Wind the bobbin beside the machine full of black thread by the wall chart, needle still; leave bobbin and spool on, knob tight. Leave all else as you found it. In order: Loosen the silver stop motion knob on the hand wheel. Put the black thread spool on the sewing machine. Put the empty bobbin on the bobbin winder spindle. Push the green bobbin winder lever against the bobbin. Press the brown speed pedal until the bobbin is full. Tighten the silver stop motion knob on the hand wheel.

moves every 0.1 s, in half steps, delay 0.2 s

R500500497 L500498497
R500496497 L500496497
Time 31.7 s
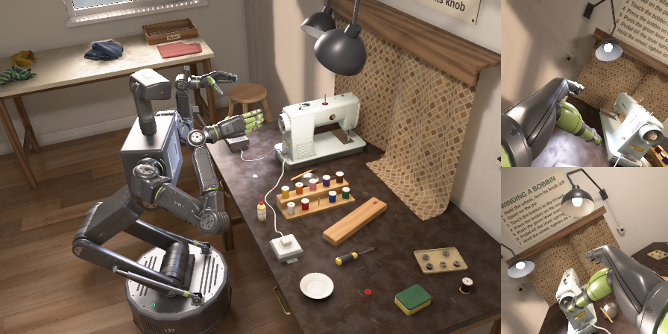C535 R481704629547519586585464462096t515488623i521606624m504606625r487607622l472604602e450757544 L456728754581531451442532425096t515512623i521394624m504394625r487393622l472396602e397798755

R500488497e500490500 L500488497e500490500
R500478497e500480500 L500476497e500478500
R500468497e500470500 L500466497e500468497
R499460498e500460500 L500460497e500462497
R499452498e501452502 L500452497e500454503
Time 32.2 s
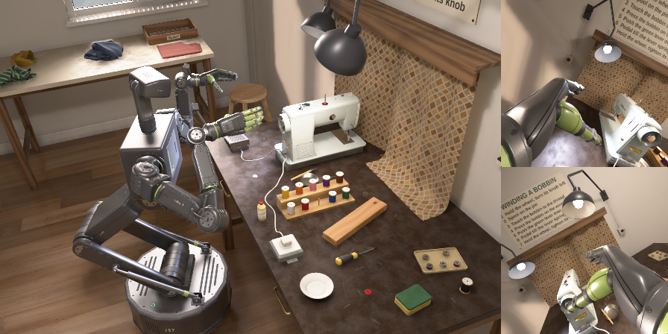C535 R481701629547519586585464462096t515488623i521606624m504606625r487607622l472604602e450754544 L456725754581531451442531424096t515512623i521394624m504394625r487393622l472396602e397795756

R500446497e504448502 L499444498e500446510
R500450497e501452502 L499448498e501452507
R500458497e500458500 L500456497e500458500
R500460497e499460498 L500458497e500462497
R500458497e500458500 L500458497e500460497
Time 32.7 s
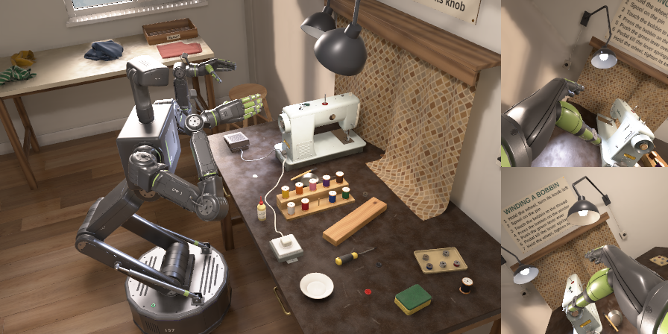C535 R481688629547520586585464462096t515488623i521606624m504606625r487607622l472604602e451742544 L456712754581532451442531425096t515512623i521394624m504394625r487393622l472396602e397782757

R500456497e500458500 L500456497e500458500
R499456498e500458500 L500454497e500456503
R499458498e500460500 L499458498e500460500
R500458497e500460500 L499458498e500460500
R499460496e500462500 L499460498e500462497
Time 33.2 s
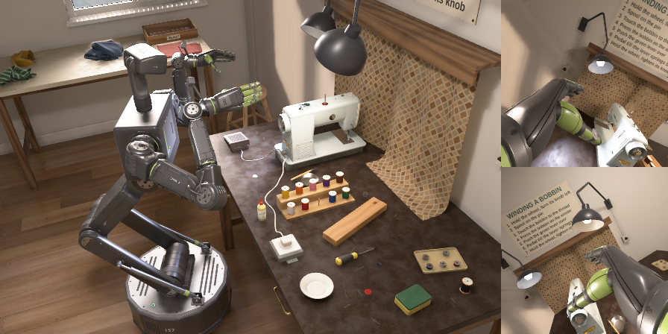C535 R481676630547519586585464462096t515488623i521606624m504606625r487607622l472604602e451730544 L456700754581532451442532425096t515512623i521394624m504394625r487393622l472396602e397771757

R497460497e500462500 L500458497e499460498
R499460498e500460500 L500458497e500460500
R500458497e500460500 L499458496e501460502
R499460496e500462500 L497458497e500462500
R497460497e500460500 L499458498e500460500
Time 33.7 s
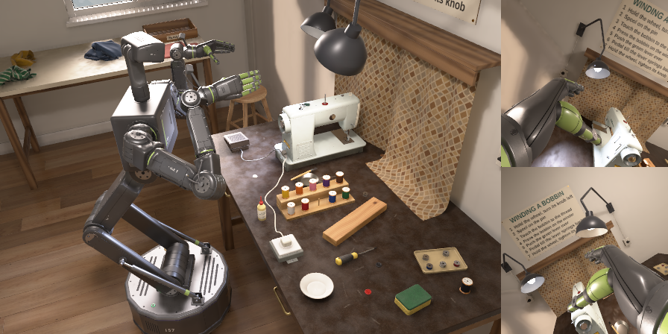C535 R481665630547520586585464462096t515488623i521606624m504606625r487607622l472604602e451719544 L457689754581532451442531425096t515512623i521394624m504394625r487393622l472396602e397760757

R497460497e500462500 L499458498e500462500
R497460497e500462500 L499460498e500462497
R499460498e499462498 L497460497e500462497
R499464498e499464498 L497462497e499466496
R499472496e495472497 L499470496e498472488
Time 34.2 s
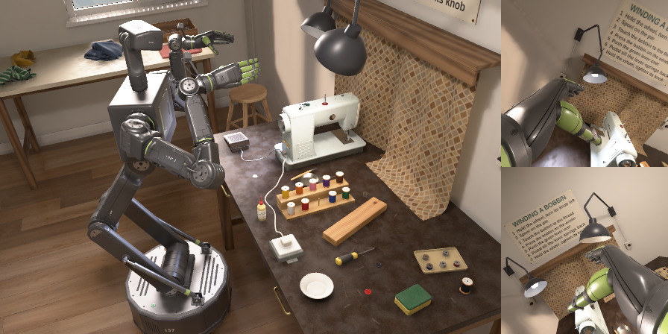C535 R481654629547520586585464462096t515488623i521606624m504606625r487607622l472604602e451708544 L457679754581532451442531425096t515512623i521394624m504394625r487393622l472396602e397749757

R497482497e496484498 L499482496e500484490
R497492497 L497492497
hold
hold
hold
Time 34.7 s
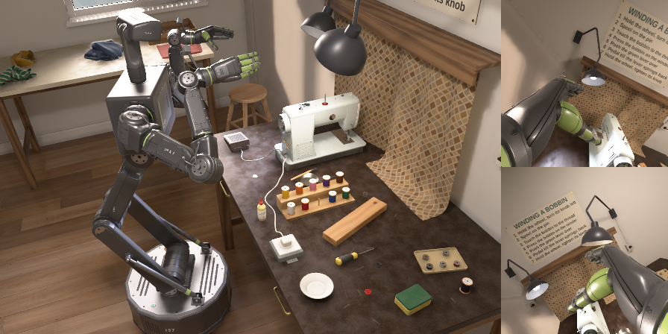C535 R482650629547520586585464462096t515488623i521606624m504606625r487607622l472604602e450702544 L457674754581532451442531425096t515512623i521394624m504394625r487393622l472396602e397743755

hold
B500500501
B501497507
B504493518
B507488530
B509483541
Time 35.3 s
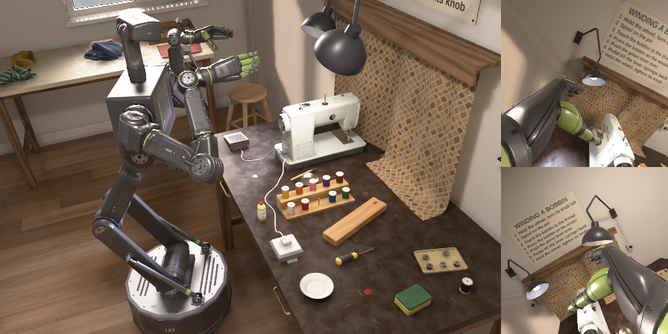C535 R482650630546520586585464462096t515488623i521606624m504606625r487607622l472604602e451702544 L456674754582531452443531424096t515512623i521394624m504394625r487393622l472396602e396743755

B511479551
B513476560
B515474567
B516472571
B517471575
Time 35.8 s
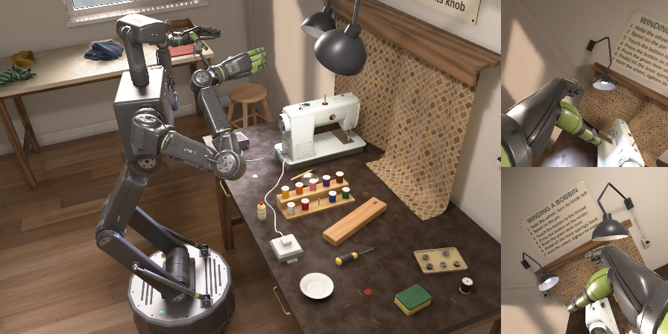C535 R488649637531519593590464477096t515488623i521606624m504606625r487607622l472604602e472702547 L441673755589532466457532416096t515512623i521394624m504394625r487393622l472396602e383743747

B517470576
B517471576
B516472573
B516473570
B514475563
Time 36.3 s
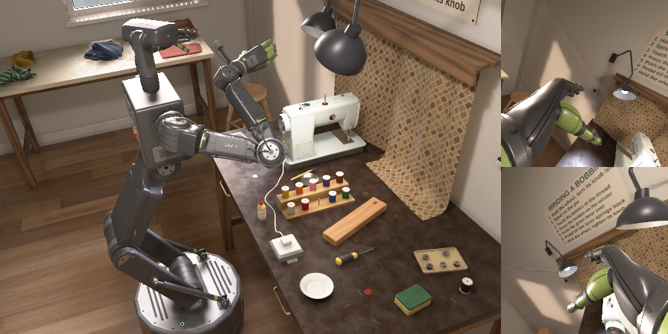C535 R495650653504519598593464504096t515488623i521606624m504606625r487607622l472604602e505702562 L417673753595532492482532407096t515512623i521394624m504394625r487393622l472396602e363743728

B512478554
B510482545
B507486535
B505491525
B502495512
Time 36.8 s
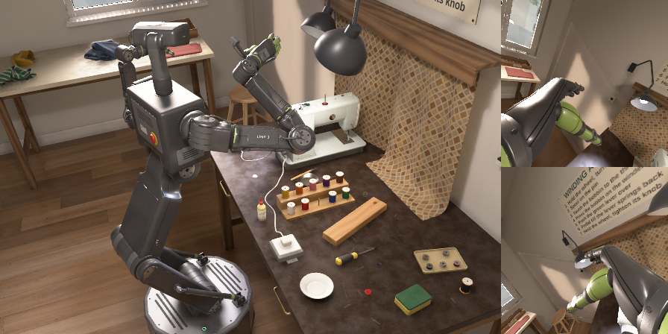C535 R498650666481519596590464525096t515488623i521606624m504606625r487607622l472604602e528702581 L399673746594532514504532405096t515512623i521394624m504394625r487393622l472396602e352743710

hold
hold
hold
hold
hold
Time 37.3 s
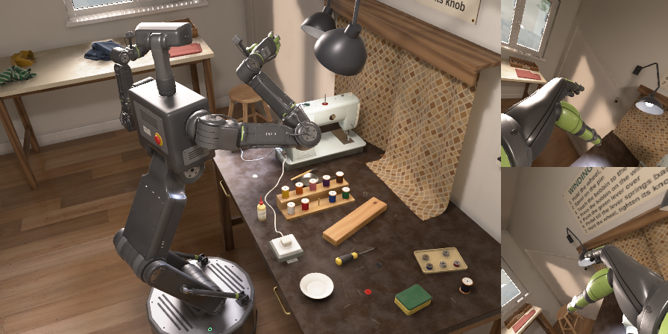C535 R497649669477519595589464529096t515488623i521606624m504606625r487607622l472604602e532702585 L395673744593532518508531405096t515512623i521394624m504394625r487393622l472396602e350743706

hold
hold
hold
Lt501500500i500499500
Lt520488503i501493497m500496500r500499500
Lt550458495i502483492m500486497r499491497l499498499
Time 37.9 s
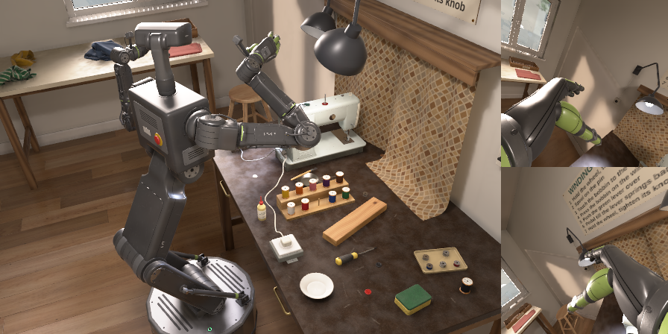C535 R497650669477520595589464529096t515488623i521606624m504606625r487607622l472604602e532702585 L395673745593532518508531405096t515512623i521394624m504394625r487393622l472396602e350743706

Lt558429477i504469479m500466488r498484494l495492495
Lt532413458i504471478m500467485r496471483l491486489
Lt492425457m500473483l491486487
Lt477455474i502491491r498486489
Lt484482490i501496496m501493492r499495495l497496495
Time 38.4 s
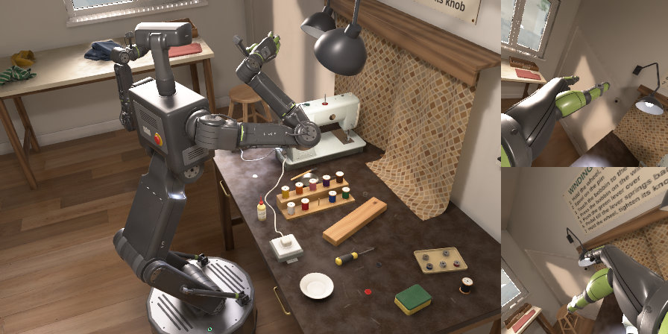C535 R497650669477520595589464529096t515488623i521606624m504606625r487607622l472604602e532702585 L395673745593532518508531405051t580428592i525365606m504358612r484368610l465385595e350743706

Lt494499501i497510508m500505504r499500500
Lt496515510i491540524m499545521r500523514l500508506
Lt488529513i491571524m500591506r504574512l506545515
Lt477540506i496571512m502592466r507593475l514573492
Lt470541495i500549499m503555449r506566449l514565463
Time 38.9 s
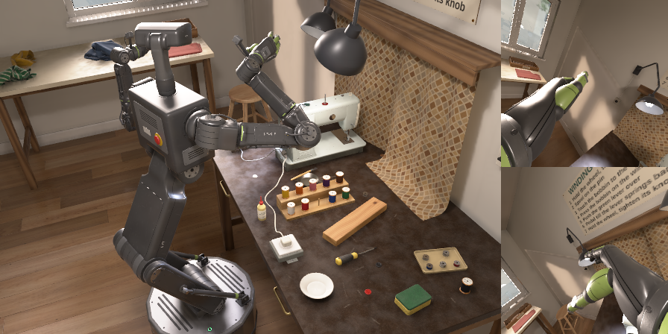C535 R497650669477520595589464529096t515488623i521606624m504606625r487607622l472604602e532702585 L395673745593532518508531405010t556408584i519387621m503380623r483377614l462388596e350743706

Lm502516466r503523455l517528459
Lt487516495i500508498l505503477
Lt494505499i500504499m500501497r500500494l501500492
Lt498502499i500502500l500500496
Rr500498500 Lt499501499i500502499
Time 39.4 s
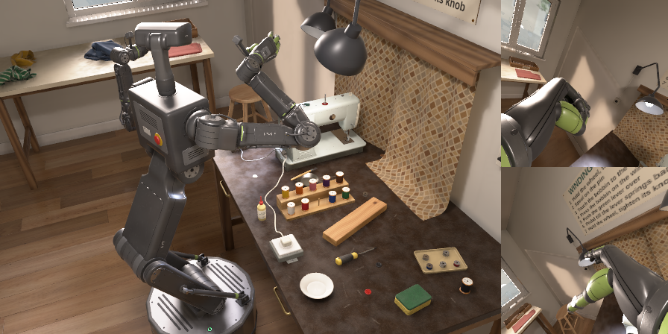C535 R497650669477520595589464529096t515488623i521606624m504606625r487607622l472604602e532702585 L395673745593532518508531405000t523454582i517450625m506456575r490460567l478461563e350743706

Ri501500500m501500500r500475500l501490505 Lt499501499
Ri502500500m502500500r501445484l504460505
Ri502500500r502442458l507438483
Rr502464448l506450456
Rr501489464l503478457 Li500498501
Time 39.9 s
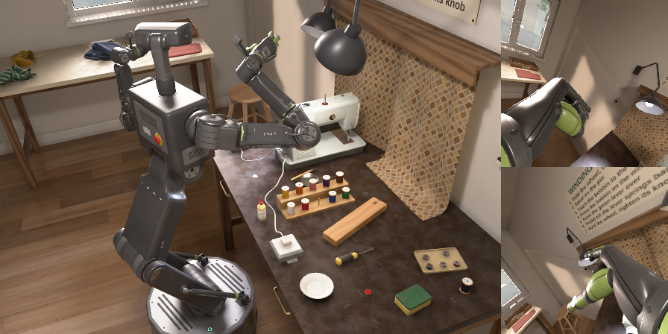C535 R497650669477520595589464529096t515488623i523605624m505606625r488562613l475575609e532702585 L395673745593532518508531405000t521456581i518454624m506457574r490460566l478462560e350743706

Rl500499478
Rr500501496l500501494
R500500497t500506501i500491501m500493500r501500498l500501496
R503504497502496506500t500512501i500485501m500488500 L505498496501502502500
R508512501503492513500t500513501i501487500m500488500 L509498498501504502500
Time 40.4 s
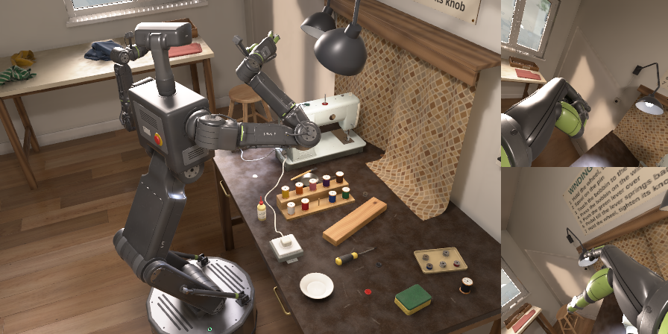C535 R497650669477520595589464529096t515488623i523605624m506606625r490540567l478539563e532702585 L395673745593532518508531405000t521456581i518453624m506457574r490460566l478462560e350743706

R515522506508486522500t500513500i501489500m500488500 L517498499503508503500
R518532509510480531500t500513500i500488500m500488500 L526500500505510506500
R519538510511478535500t500513500i500488500m500488500 L535502502506514508500
R519540510511478535500t500512500i500490500m500488500 L541502503508518509500
R518542509512476537500t500503500i500495500m501495500 L547502501508518509500
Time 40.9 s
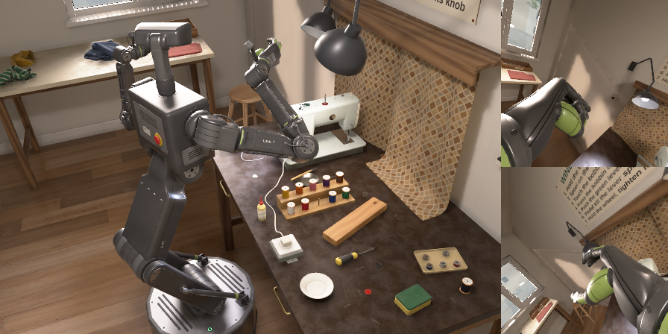C535 R500655671462509592590479538060t515509624i524582625m506586625r491540566l478539560e530712581 L400674745593535513501534406000t521456581i518453624m506457574r490460566l478462560e350742706

R515542506512476537500t500502500i500497500m501495500 L553506498509518511500
R512542506512478537500t500503500m500497500 L558508492512520511500
R511544504512478537500t500499500m500499500 L560510488512520511500
R510546502512480537500t500510498i499495499m500495498r500501499l501500499 L561512486510518510500
R508546504510480538500t500502500i500499500m500499500r499500500 L563512485510518510500
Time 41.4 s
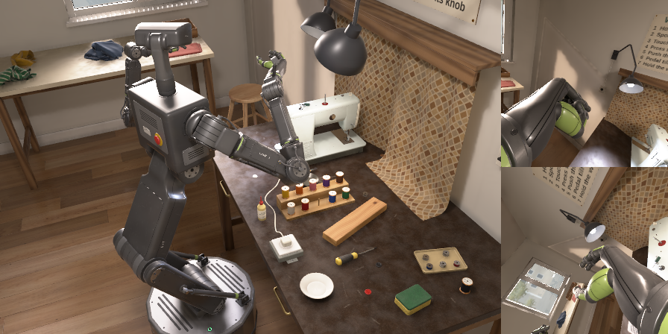C535 R503666674445482581582505557043t515517624i524574625m506575625r491540566l478539560e521731574 L414677744590544499479541411000t521456581i518453624m506457574r490460566l478462560e350740709

R505546503510480538500t501511498i500495499m500495499r499500499l500500498 L564512481512518511500
R503546503512480540500t500497501i500503501m500501501r500500501l500500501 L565514478512518511500
R501546502512482540500l500500501 L562514475512518511500
R498546501512484540500 L561514474513516510500
R494544499512486540500i500501500m500501500 L563516472513516510500
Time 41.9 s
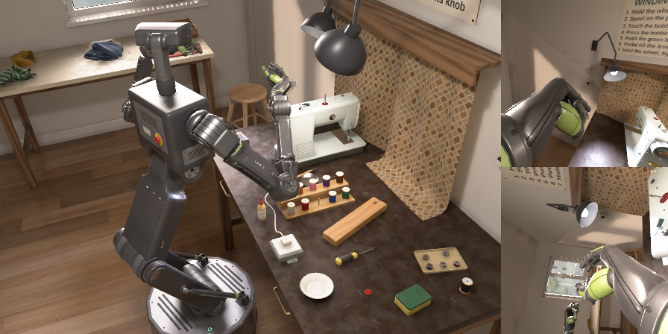C535 R505679675443453567564525573035t515523624i524572625m506572625r490540565l479539559e512742567 L432682740584554489460546421000t521456581i518453624m506457574r490460566l478462560e351737712

R492542499510488541500 L563516469513516510500
R489542499510488541500 L560516469513516510500
R489542499509490542500 L559518468513516510500
R489540496507492543500 L560518466513516510500
R485538494507492543500 L559518465512516508500
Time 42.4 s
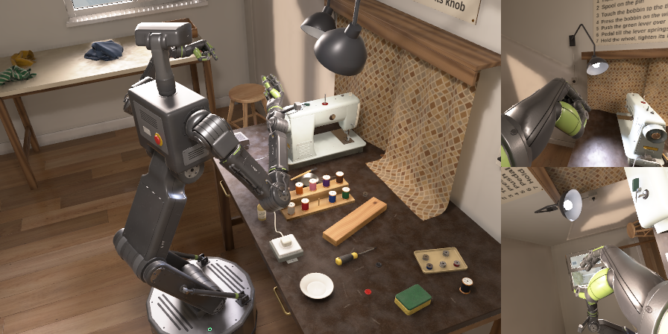C535 R504690676459427555542538582040t515519625i523574626m507574625r490540566l479539560e503749563 L449687732575564483443550435000t521456581i518452624m506457574r490460566l478462560e352731718

R485538494507492543500 L558518463512514508500
R486540496507494543500 L558518463512514508500e541486526
R489542496507496543500 L558518463512516508500e552494522
R492544496505496545500 L558520460513516510500e559498519
R492544496504498543500 L556520462513514510500e562502516
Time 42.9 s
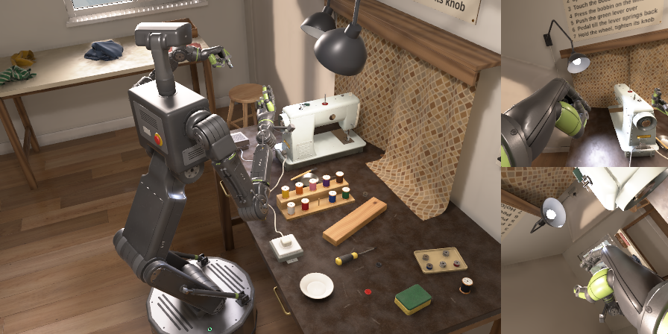C535 R501701675490413548518546587040t515519625i523574626m507574625r490540566l479539560e484761564 L465694723567572481430551450000t521456581i518452624m506457574r490460566l478462560e359724725

R493544498503498544500 L556520462513514510500
R492542499503498544500 L557522459513514510500
R494540499503498544500 L556520457513516507500
R494540499503500544500 L555522460513514507500
R493540501501500546500 L555522460512514508500
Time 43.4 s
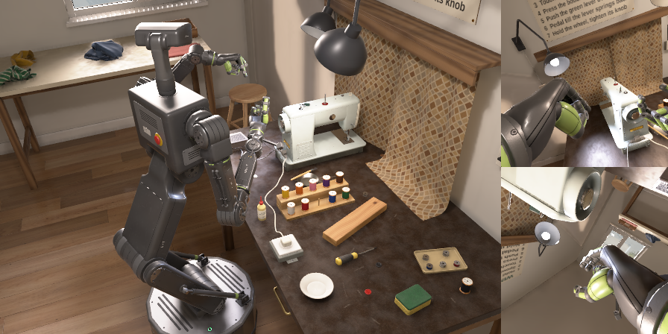C535 R501714675526415545497546589040t515519625i523574626m507574625r490540566l479539560e464766565 L480701713556581482419549467000t521456581i518452624m506457574r490460566l478462560e376724729

R493540501501500546500 L554522459513514510500
R494538499500500544500 L553524457515514509500
R493536501500502544500 L553522457513514507500
R494536502500502544500 L553522457513514507500
R493534504500502544500 L553524457515514509500
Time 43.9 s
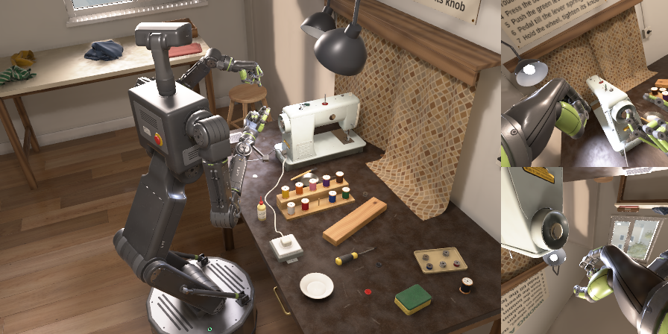C535 R500726676560433544479540589040t515519625i523574626m507574625r490540566l479539560e458767563 L495708703547587485412545485000t521456581i518453624m506457574r490460566l478462560e394725729

R493532504500502544500 L553524457515512509500
R495530504497504544500 L551524455513512507500
R495530504497504544500 L550526457513512507500
R497530505498504545500 L547526459513512507500
R499530506497504544500 L539528466511510507500
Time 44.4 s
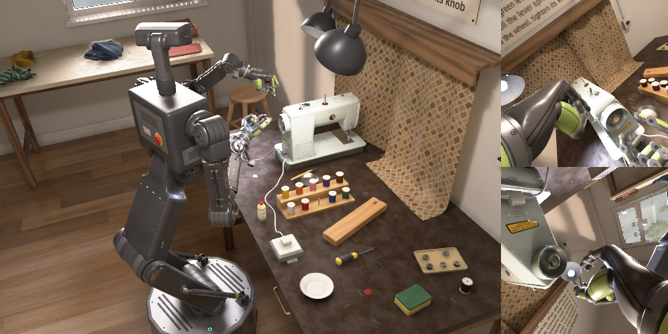C535 R500737677583465543467530590040t515519625i523574626m507574625r490540566l479539560e456767565 L509715692538592491408539502000t521456581i518452624m506457574r490460566l478462560e411724725

R505526509497504541500 L524530475508508504500
R512522511498504538500e532500523 L511530486
R523514512499502524500e559496516 L503522495
R530504509499500508500e563494511 L500512497
R521500504e538496505 L499504498
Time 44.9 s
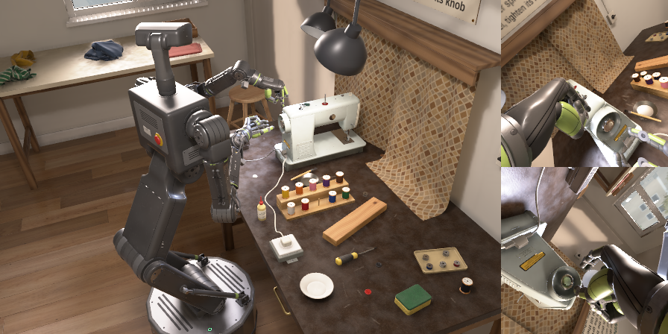C535 R502746680592500539461518591040t515519625i523574626m507574625r490540566l479539560e457767571 L517724685534594496407534511000t521456581i518452624m506457574r490460566l478462560e419724720

Re513498503 L499500498
hold
hold
hold
hold
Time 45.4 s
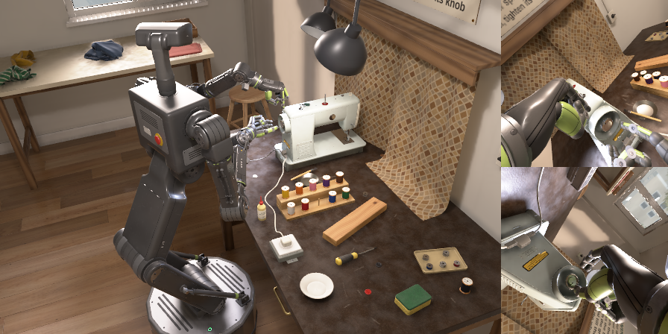C535 R506746681592502540461517590040t515519625i523574626m507574625r490540566l479539560e466767572 L517725686534594496407534511000t521456581i518452624m506457574r490460566l478462560e419725720

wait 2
R497496497 L497496497
L496496495
L497496497
hold
R499498498
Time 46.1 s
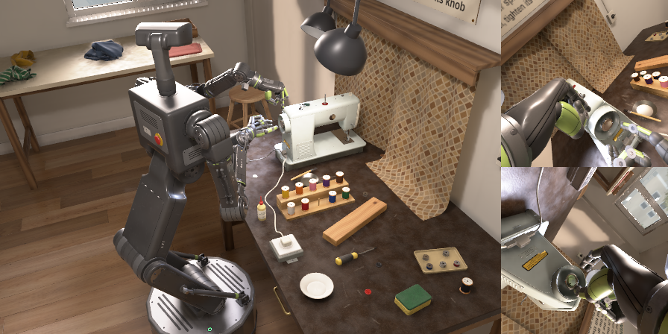C535 R506746681592501540461517590040t515519625i523574626m507574625r490540566l479539560e466767572 L517725685534594496407534511000t521456581i518452624m506457574r490460566l478462560e419725720

hold
Re523496499
Re559488496
R499496498e580480497
R499498498e585474500
Re583470504
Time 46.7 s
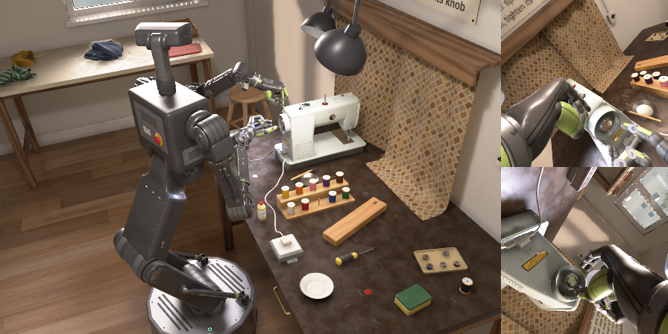C535 R506746681592501539461517590040t515519625i523574626m507574625r490540566l479539560e472766571 L517725685534594496407534511000t521456581i518452624m506457574r490460566l478462560e419725720

Re580466507
Re577460512
Re568460514
hold
Re514492504
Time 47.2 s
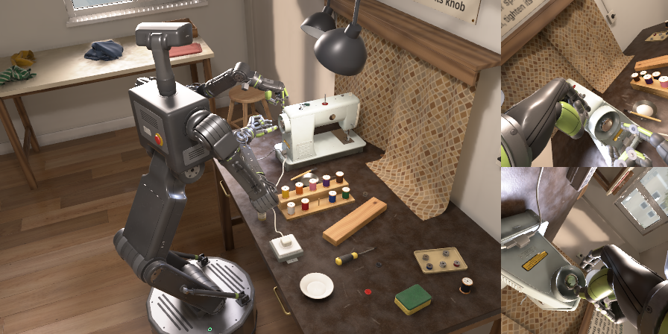C535 R506746681592501539461517591040t515519625i523574626m507574625r490540566l479539560e494757572 L517725685534594496407534511000t521456581i518452624m506457574r490460566l478462560e419725720

hold
hold
hold
R508498501 L500508500
R521500504 L503520500
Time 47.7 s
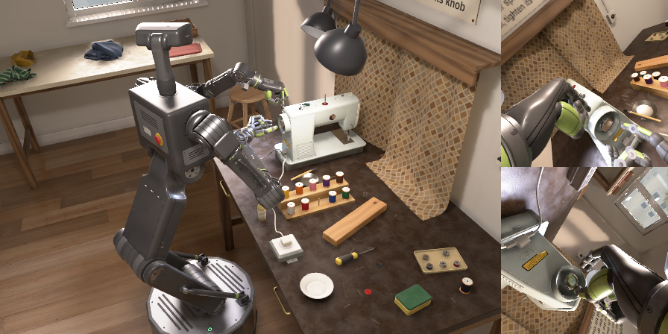C535 R506746681592501539461517591040t515519625i523574626m507574625r490540566l479539560e499754573 L517725685534594496407534511000t521456581i518452624m506457574r490460566l478462560e419725720

R531500506 L504528502
R533500506 L503528500
R526500507 L500524500
R517498505 L499520498
R513498503 L497516500
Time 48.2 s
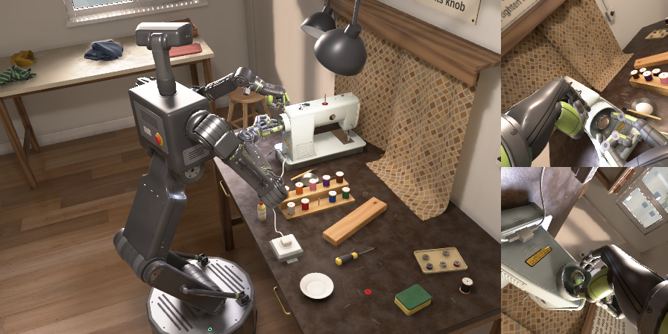C535 R513746682592501539461517591040t515519625i523574626m507574625r490540566l479539560e502752573 L518731686534594496407534511000t521456581i518452624m506457574r490460566l478462560e417728719

R511498504 L497516500
R507498502 L499518498
Li499500500
R502500499
hold
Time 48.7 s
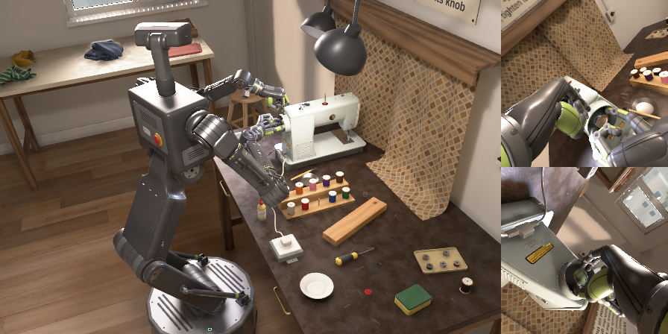C535 R516746683592501539461517591040t515519625i523574626m507574625r490540566l479539560e503751573 L518732686536593496407536511000t521456581i517452625m506457574r490460566l478462560e416730719

hold
R504500499t500506500i500494500m500495500 L500520500
R508500501 L500524500
Rt500506500i500494500m500495500 L500526500
Rt500505500i500499500m500501500 L500530500
Rt500508498i500494499m500496499l500500499 L500532500
Rt502524493i499487496m499488496r500500497l500500498 L500536500
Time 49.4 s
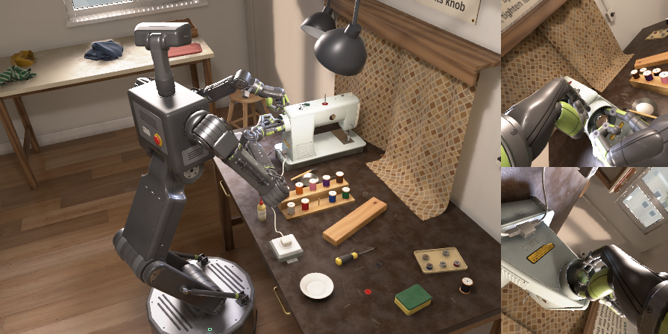C535 R516747683592501539461517590032t515523625i524570626m507571626r490540566l479539560e503750573 L518732686536593496408537511000t521456581i517452625m506457574r490460566l478462560e416730718

R506500501t503537485i497479493m499481492l501500497
Rt504540482i497478492m499480491r500500497
Rt504540482i497477492m499479491r500500497l501501497
Rr500500497 Li500502499
Rr500500497l500500498
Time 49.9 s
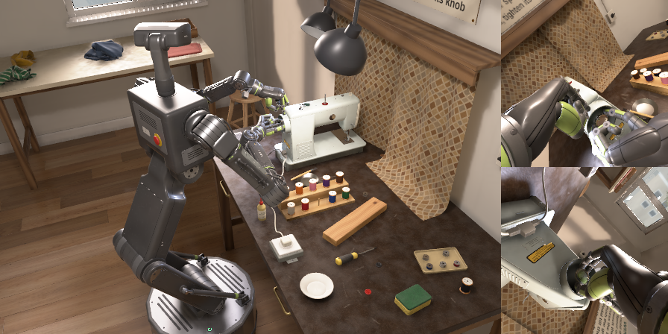C535 R516747683592501539461517591028t516526624i524569625m506569625r490540563l479539557e503750573 L518733686537593496408538511000t521456581i517451625m506457574r490460566l478462560e416730718

Rr500500497l500500498
Rt503536484i496479493m501481492l500500498
Rt503537484i496478493m501480492r500501498l500501498 Li501505498
Rt503539482i495477492m501479491r499501498l500501498
R504500502494500499500
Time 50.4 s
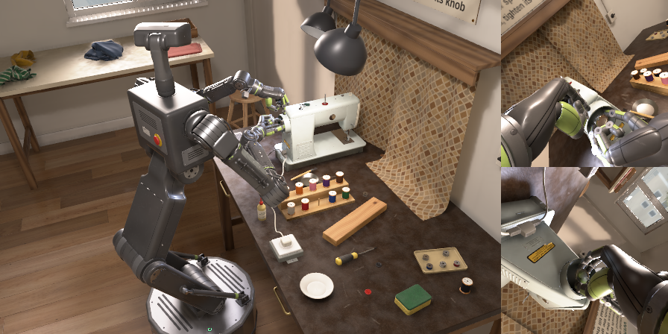C535 R516747683592501539461517590027t516527624i525568625m504569625r491540558l479540553e504750573 L518732685538593496408538511000t521456581i517451625m506457574r490460566l478462560e416730718

R504500502487500497500r500501499l500501499
R504498502483500495500
R504498502479502494500
R504500502478502492500r499501499
R504500502478500492500
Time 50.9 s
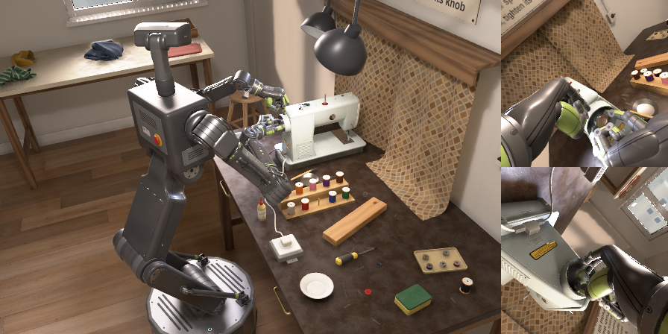C535 R516746683592502539461526588027t517527624i524569626m505569625r490542557l478542551e505749574 L518732686538593496408538511000t521456581i517451625m506457574r490460566l478462560e416730718

R503502500477500493500 Li501505498
R504502499477500493500t499539482m501481492r500501500
R504502499477500493500 Li501506498
R504502499477502493500t497539482
R504502499474502493500
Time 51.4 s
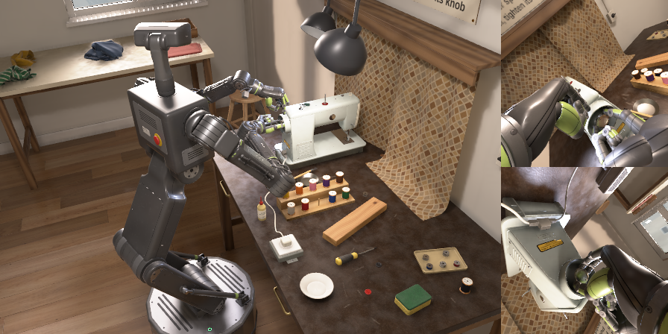C535 R516746683592503539464546581027t520526624i523569626m504567625r490543556l478542551e509745579 L518732686538593496408538511000t521456581i517451624m506457574r490460566l478462560e415730718

R504502499471500493500t495539482m501482492 Li501506498
R504502499467500491500
R504502499463500489500e514474543 Li501505498
R504500499461500488500 Li501504498
R504500502461502488500 Li500503499
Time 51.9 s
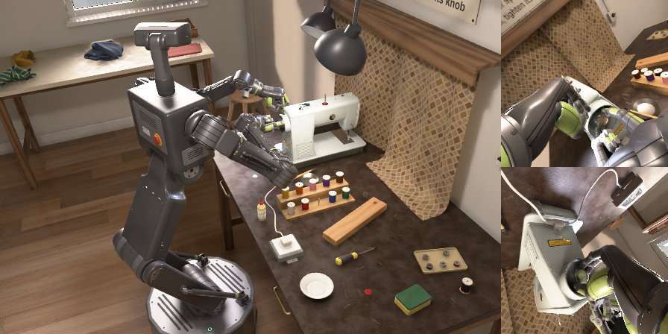C535 R516746683593506537469568566027t517526624i523569626m505568625r490543556l478542551e512741587 L518733686538593496408538511000t521456581i517453624m506457574r490460566l478462560e415730718

R503498503463502489500
R503498503463500489500
R503498503468500490500
R501498504475500492500t508538483m500479491
R501498504485500494500 Li500503499
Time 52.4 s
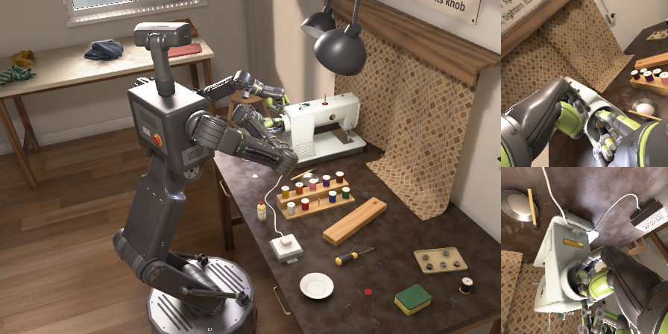C535 R517747683594508534478590538027t508527623i523567625m506569625r490543556l478542551e514735599 L518733685537593496408538511000t521456581i517452624m506457574r490460566l478462560e416730718

Rt510539483
hold
hold
Rt505521494i498489497m500489497
Rt499500500i500499500m500499500
Rt499498500i500502500m500502500
